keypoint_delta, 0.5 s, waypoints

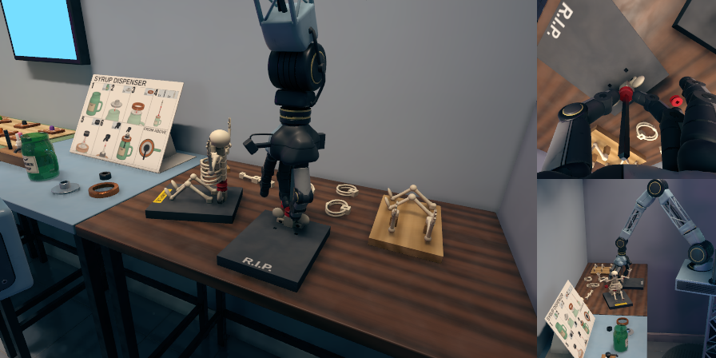R 58 309 607, 2 100 -1, -31 2 95, 19, tips 0 -23 175, 30 95 176, 0 19 178, -30 95 176. Camera 380, 1 38 92, 100 -3 0

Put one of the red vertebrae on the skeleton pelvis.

R500500500505500486495501515t500492500i500513493m500509500r500514492
